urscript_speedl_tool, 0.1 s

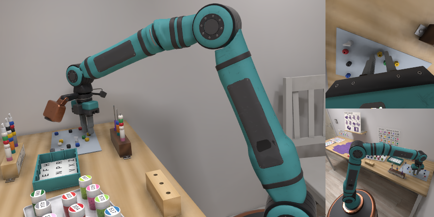R -320 351 1068, 0 100 0, 81 0 -59, 27. Base. Camera 379, -1 25 97, 100 6 0

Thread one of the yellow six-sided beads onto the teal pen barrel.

speedl(in_tool([0.003, -0.002, 0.014, 0.00, 0.00, 0.00]), a=5)
rq_move(193)
set_base([0.000, 0.000, 0.00])
